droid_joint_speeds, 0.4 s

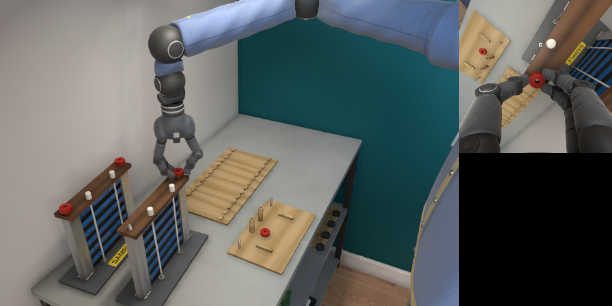R joints 95 30 -102 94 -81 3 119, 806 -134 277, 0 0 -100, 82 58 0, 22, tips 0 -23 177, 15 22 178, -15 22 178. Torso joints 867. Base. Camera 217 637 907, 41 -75 -52, -88 -47 -2

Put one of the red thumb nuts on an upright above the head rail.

[0.00, 0.00, 0.04, 0.00, -0.04, 0.00, 1.70, 0.96, 0.000, 0.000, 0.000, 0.000, 0.000, 0.000, 0.000, 0.000, 0.000, -0.014, 0.000, 0.000, 0.000]
